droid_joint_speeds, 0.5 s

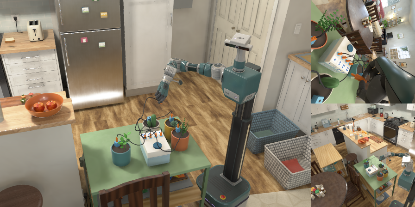R joints 79 66 -65 114 71 -63 -20, 571 -241 314, 45 -28 -85, 53 85 0, 1, tips 19 35 106, 19 56 108, 6 45 63, -10 43 55, -22 42 50. Torso joints 773. Base. Camera 1599 1101 1374, -51 -67 -54, -81 59 2

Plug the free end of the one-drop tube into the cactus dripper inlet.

[0.00, -0.01, 0.00, 0.00, -0.01, -0.01, 0.01, 1.00, -0.002, -0.001, 0.000, 0.000, 0.000, 0.000, 0.000, 0.000, 0.000, 0.000, 0.000, 0.000, 0.000, 0.000, 0.000, 0.000, -0.065, -0.188, 0.063]
